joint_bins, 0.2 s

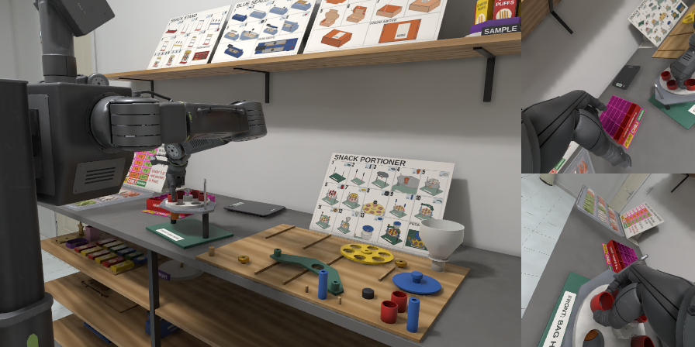R joints 91 15 -106 101 62 -47 48, 475 96 135, -1 -2 -100, 62 78 -2, 17, tips 13 17 104, 13 56 105, 6 38 53, -8 36 47, -18 35 42. L joints 120 76 -103 108 95 -67 11, 503 322 331, 0 0 -100, -92 39 0, 54, tips 13 6 104, 12 -85 105, 5 -36 62, -8 -34 55, -18 -32 50. Torso joints 752. Base. Camera -448 -795 420, 85 50 -16, 51 -86 1

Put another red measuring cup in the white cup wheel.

128 128 128 128 129 128 127 9 128 122 129 128 134 130 128 128 128 128 128 128 128 128 128 128 128 128 128 128 128 128 172 128 128 128 128 128 128 128 128 128 128 128 128 128 128 128 128 128 128 128
